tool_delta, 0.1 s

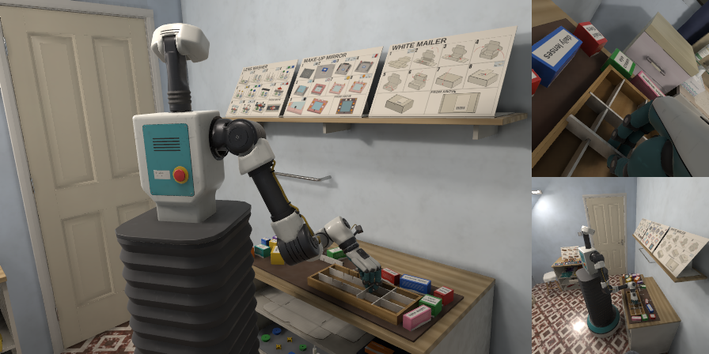R 317 652 1166, 3 100 -7, 70 -7 -71, 0, tips 15 39 124, 24 55 125, 6 53 126, -10 41 61, -21 40 55. Base. Camera 699, -1 21 98, 100 6 0

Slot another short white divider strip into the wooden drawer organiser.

R499500508501499500500t500503499i500499500m500498499r500500500l500500500 B500500500
